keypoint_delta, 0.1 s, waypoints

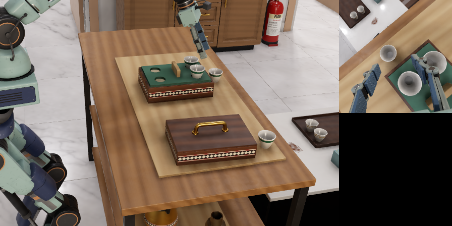R 167 743 1642, 42 90 -9, -19 -1 -98, 74. Base. Camera 897, 2 54 84, 100 -4 0

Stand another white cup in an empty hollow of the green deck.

R537545501497494518526495515 B500500500
